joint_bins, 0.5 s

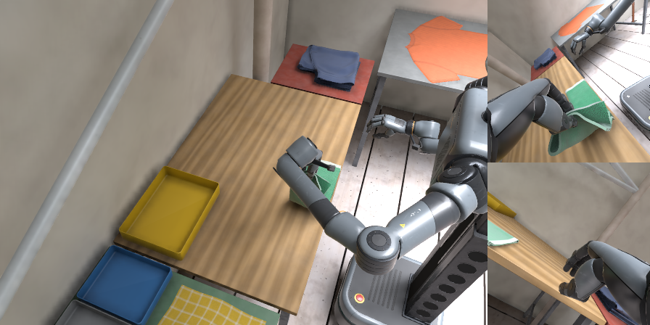R joints -57 11 -3 123 -31 13 39, 343 -318 78, 64 0 -77, 77 2 64, 23, tips 17 27 124, 25 67 124, 6 67 125, -14 67 121. L joints 50 73 -53 100 -67 67 123, 481 148 235, -4 4 -100, -5 100 4, 1, tips 17 -33 125, 24 -51 125, 6 -51 124, -13 -48 121. Torso joints 711. Base. Camera 326 991 1234, 29 -59 -75, -90 -43 0

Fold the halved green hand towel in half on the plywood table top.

128 128 128 128 128 128 128 62 128 128 128 128 128 128 128 128 128 128 128 128 170 100 107 125 92 151 179 0 128 128 128 128 128 128 128 128 128 128 128 128 128 128 128 128
